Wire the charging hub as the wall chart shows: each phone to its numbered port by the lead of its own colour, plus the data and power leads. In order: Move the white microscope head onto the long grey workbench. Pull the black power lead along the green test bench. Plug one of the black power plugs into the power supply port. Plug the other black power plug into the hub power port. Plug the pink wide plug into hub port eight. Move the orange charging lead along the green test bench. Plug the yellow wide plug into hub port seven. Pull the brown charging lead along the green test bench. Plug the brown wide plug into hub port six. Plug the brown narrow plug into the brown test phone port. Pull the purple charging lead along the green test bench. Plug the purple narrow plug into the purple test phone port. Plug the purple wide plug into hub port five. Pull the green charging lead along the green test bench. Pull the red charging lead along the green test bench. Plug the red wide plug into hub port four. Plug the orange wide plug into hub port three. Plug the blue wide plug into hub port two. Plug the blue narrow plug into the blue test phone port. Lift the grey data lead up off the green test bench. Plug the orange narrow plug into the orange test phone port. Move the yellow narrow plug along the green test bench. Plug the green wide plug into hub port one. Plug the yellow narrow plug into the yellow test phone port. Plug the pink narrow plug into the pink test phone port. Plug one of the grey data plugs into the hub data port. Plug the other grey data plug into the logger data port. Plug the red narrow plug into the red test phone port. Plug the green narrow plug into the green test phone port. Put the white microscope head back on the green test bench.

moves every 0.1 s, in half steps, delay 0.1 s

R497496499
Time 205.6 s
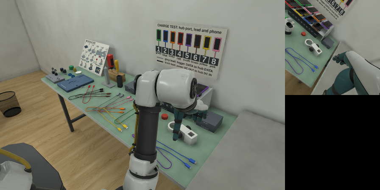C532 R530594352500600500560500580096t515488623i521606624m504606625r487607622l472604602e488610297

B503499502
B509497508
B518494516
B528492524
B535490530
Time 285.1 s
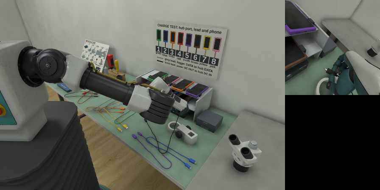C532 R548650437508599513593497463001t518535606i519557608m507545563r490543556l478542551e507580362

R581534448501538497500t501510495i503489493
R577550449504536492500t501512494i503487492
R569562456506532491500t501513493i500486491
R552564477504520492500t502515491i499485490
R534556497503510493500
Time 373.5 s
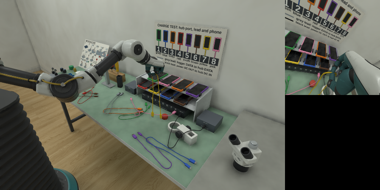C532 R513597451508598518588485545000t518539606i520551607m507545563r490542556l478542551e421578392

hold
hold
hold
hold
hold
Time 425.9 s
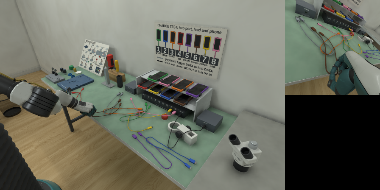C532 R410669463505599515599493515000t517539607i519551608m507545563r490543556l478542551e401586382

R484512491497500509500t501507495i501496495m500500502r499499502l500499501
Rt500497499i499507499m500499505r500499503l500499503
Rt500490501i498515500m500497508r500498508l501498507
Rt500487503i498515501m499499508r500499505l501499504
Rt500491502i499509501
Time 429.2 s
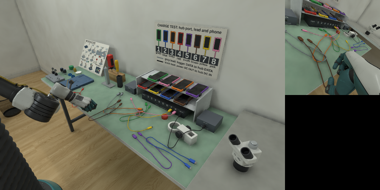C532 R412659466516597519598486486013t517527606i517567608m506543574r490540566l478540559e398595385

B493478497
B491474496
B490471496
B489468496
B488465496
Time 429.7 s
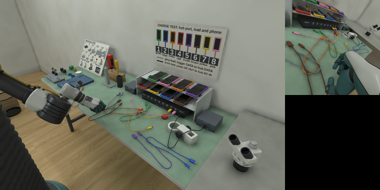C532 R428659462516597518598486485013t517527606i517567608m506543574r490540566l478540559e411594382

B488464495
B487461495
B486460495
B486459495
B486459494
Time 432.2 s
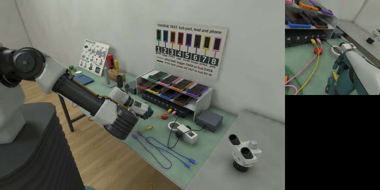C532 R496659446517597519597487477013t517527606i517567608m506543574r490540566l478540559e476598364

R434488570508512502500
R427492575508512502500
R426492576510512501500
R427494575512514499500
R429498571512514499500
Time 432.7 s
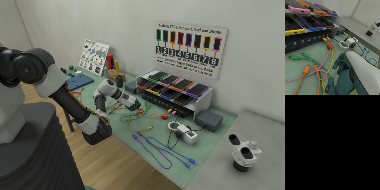C532 R478656466518595524594491466013t517527606i517567608m506543574r490540566l478540559e448623381

R429500571511512502500
R428502572511512502500
R429506571512514499500
R428510572512514499500
R428516572513512501500
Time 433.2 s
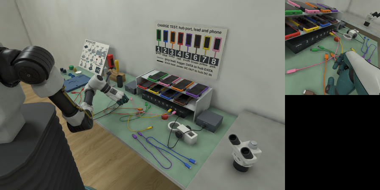C532 R459658485521593531588495453013t517527606i517567608m506543574r490540566l478540559e422627401

R432520567513512501500
R447526550510510501500
R465528530506506501500
R481518515503504501500
hold
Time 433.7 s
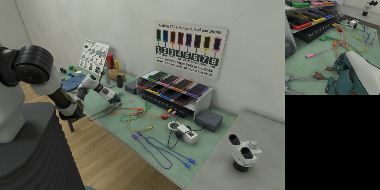C532 R445665500524590536584500446013t517527606i517567608m506543574r490540566l478540559e408622416

hold
R499498496
hold
hold
R501496497
hold
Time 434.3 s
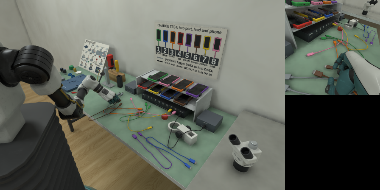C532 R445665500524590536584500445013t517527606i517567608m506543574r490540566l478540559e407621417

R501496497
hold
hold
hold
R511502519502498499500t500502499i500498499
R526508543502496499500t500504499i500495498m500500498r500500498l501500499
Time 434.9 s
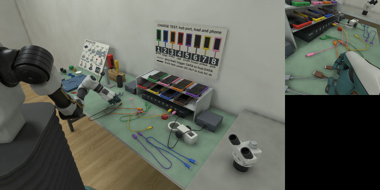C532 R445666500524590536584500445013t517527606i517567608m506543574r490540566l478540559e407621417

R535512560500496500500t500501500i500498499m500500499r500500499l501500500
R537516562500496500500t500503499i500497499m500500499r500500499l500500499
R527522547t500499501i500501501m500500501r500500501l500499501
R515526526502498499500
R503522505
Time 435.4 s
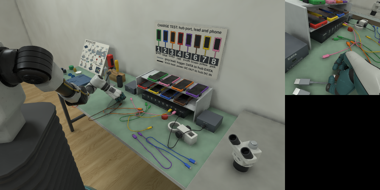C532 R454671515523590537585500448008t517530606i518564607m506543573r490540566l479539559e411611431

R497514492
R489506483
R484502477
R482502473
R484500472
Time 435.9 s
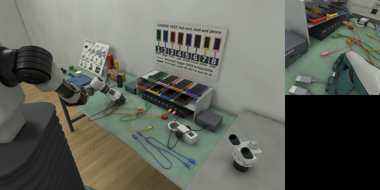C532 R452674512523590538586500448010t518529607i518565608m506543574r490540566l479539560e410612431

R485500474
R486500476
R489500483t499499500
R494502492
Rt498499500
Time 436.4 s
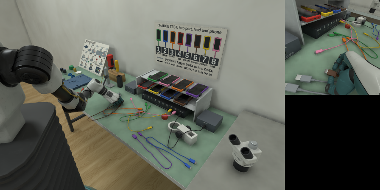C532 R450674507523589538586500448010t519529606i518565608m506543574r490540566l479539560e409617424

hold
Rt498504500i500495500
Rt499504500
Ri500495500
Rt499503500i500495500
Rt500501500i501497499
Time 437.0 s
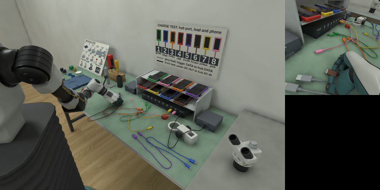C532 R450674508523589538586500448005t518531606i518560608m506543574r490540566l479539560e409617424

Rt500509496i502491495m500500498r500500498l500501498
Rt501517492i503484491m500500497r500500497l501500497
Rt501518491i503483490m500500497r500500497l501500497
Rt501518490i503482489m500500497r500500497l501501497
R499492496t501519490m500500497r500500497l501500497
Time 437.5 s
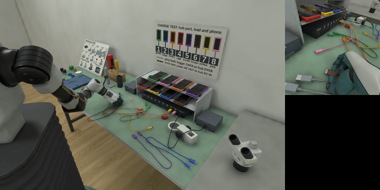C532 R449674508523589538586500448003t519533606i519559608m506543571r490540563l479539556e409617424

R498482494m500500497r500500497l500500498
R497464495t501517491i503483490m500500497r500500497l500500498
R497450495t501513493i503487492m500500497l500500498
R497448495t500509496i501490495m500500497r500501497l500501498
R497454495m500500497
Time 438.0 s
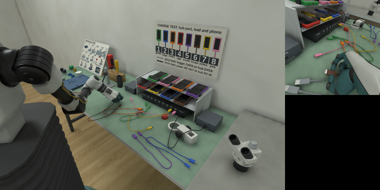C532 R449667507523590538586500448003t518533607i525558609m506543566r490540559l479539553e409618422

R498472497i496491495m500501498l500501499
Ri502490494r499501499l500501499
R499496498t501509495m500501499
Rr499502499l500501499
hold
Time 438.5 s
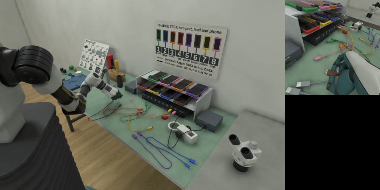C532 R449663506523590538586500448004t517533607i519559609m506545563r490542556l478541551e409619422

R499492498
R504470495
R512444492
R529426483500502500500
R546418475500504500500
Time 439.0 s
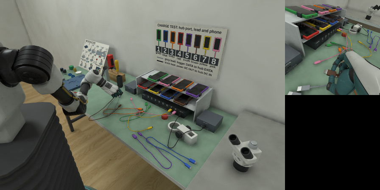C532 R451655505523590538585500448004t517533607i519559609m506545562r490543556l478542550e411619421

R562426466500506500500t500510495i501489493
R573440458500508500500t500512494i501487492
R583458455499508498500t500511495i502488493
R586472452499508498500t500509496i502489494
R588482451500508500500
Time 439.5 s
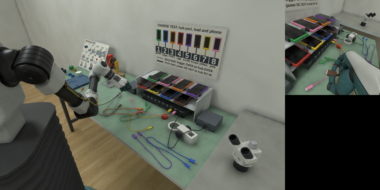C532 R470640495526590536582500443004t516533607i519559609m506545562r490543556l478542550e426620417

R589490450500508500500
R590494452500508500500
R590496452500508500500
R589500450500508500500
R588508451500508500500
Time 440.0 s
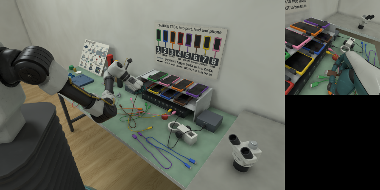C532 R495639483528590535578500437004t515533607i518559609m506545562r490543556l478542550e450616406

R586520452499508498500
R581534456499508498500
R571552462500506500500t501510495i503487492
R563568468500506500500t501512493i503485490
R553580479t501514492i503484489
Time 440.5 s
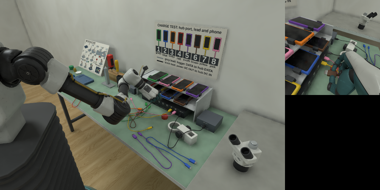C532 R518649471530590533574500432004t516533607i520559609m506545562r490543556l478542550e467607394

R544582490500502500500t501516491i501484489
R532572501t502517490i502482487
R522556507t502518490i503480486
R510530508
hold
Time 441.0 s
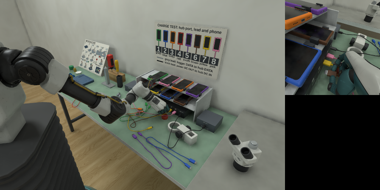C532 R528668470530590532572500431004t515533607i519559609m506545562r490543556l478542550e461611399

Rt505518490i503482488
Rt504513493i501486491m500501499r500501499
Rt503509495i501490494
hold
R496496501m500500501
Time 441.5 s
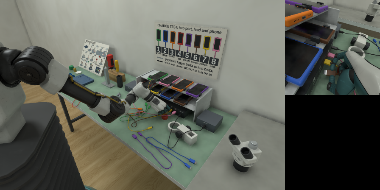C532 R528669470531590532572500431004t516533607i522558609m506546562r490544555l478542550e460611401

hold
hold
hold
R502496503498502497500
R506496508497504495500
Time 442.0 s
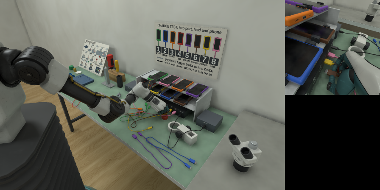C532 R528669471531590532572500431004t517533607i518559609m506546563r490544555l478542550e460611401

R505496511
R506498508499500498500
R506498506
R507496507t502512494i503488493
R507498507499502498500t502514493i503486492
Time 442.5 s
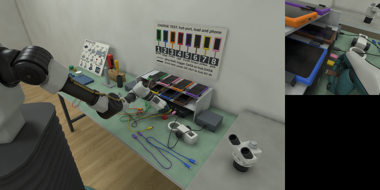C532 R530668473534589530571497430004t517533607i518559609m506546563r490544555l478542550e457611407

R504498507496504498500t502515492i502484491
R503496508494508494500t503517491i501483489
R503496508493510490500t504518490i502481488
R504494509492512488500t504519489i502481487
R504494509492510488500
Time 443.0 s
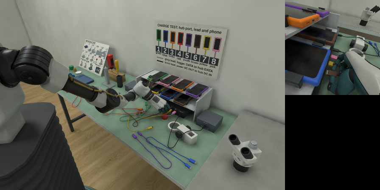C532 R531669474540589523566489426004t515533606i519559609m506546563r490544555l478542550e453609415

hold
hold
hold
hold
Rt506518490
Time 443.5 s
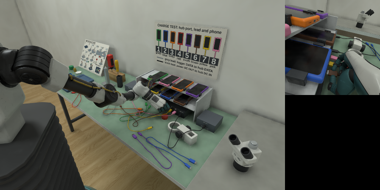C532 R531669474544588519563485424004t515534606i519560609m506546563r490544555l478542550e450606422

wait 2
R498494501t503510496i501489494
R497494499500500500500t499500500i500499500
R496496498t500498500i501502500
Rt500495500i501504500
Rt500495501i500504499
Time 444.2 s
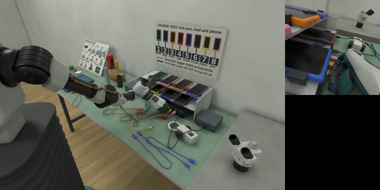C532 R531669474544588519563485424005t514533606i518561610m506546563r490544555l478542550e450607421

Rt500498500
Rt500501500
hold
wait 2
R499494496i500500501
R500494493
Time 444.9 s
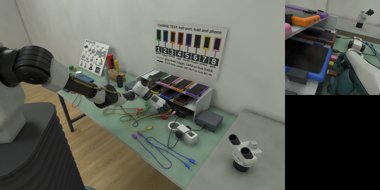C532 R531669474544588519563485424010t515530606i518565609m506546563r490544555l478542550e450607421

hold
hold
hold
R493496493500496500500
R487496484498492501500
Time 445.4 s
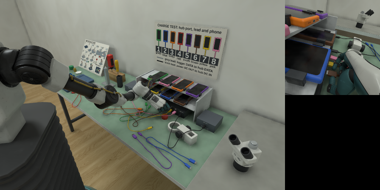C532 R531669474544588519563485424009t515530606i519564609m506546563r490544555l478542550e451607420

R484498479498490501500
R485498481498492501500
R489496488498494501500i499502500m500500501r500499501l500500501
Rt501500500i499501499m500499505r500498504l501497503
R497496499500500500500t502500500i499500498m500498507r500498507l500499504
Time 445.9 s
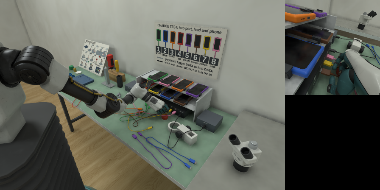C532 R528669470542589520568484429010t515530606i518566610m506545563r490543556l478542551e453612409

Rt503505500i501493498m500498510r500498509l501498508
Ri501494499
Ri500495500m500500504
Ri500495500
Ri500495500
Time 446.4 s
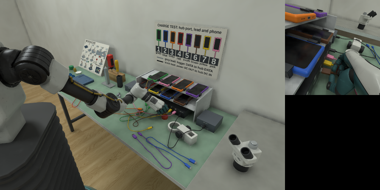C532 R528669470542589520568484429001t517535606i518559608m506543574r490540566l479539559e453612410

Rt500501500i501495500
Rt500498500i500499500
Rt501507497i502493496m500500498r500500499l500500499
Rt502514492i503487491m500500497r500500497l500500497
Rt501512494i502489494m500500497l501500497
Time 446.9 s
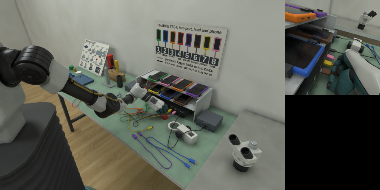C532 R528669470542589520568484429000t518535606i519555608m506543573r490540565l479539559e453612410

Rt501510495i501491495m500500497r500500497l501501497
R502494499t501511494i502490494m500500497r500500497l501501497
R504494502t502513493i503488493m500500497
R506492506t502515491i503486491m500500497r500500497l500500498
R506492508t503517490i504484489m500500497l500500498
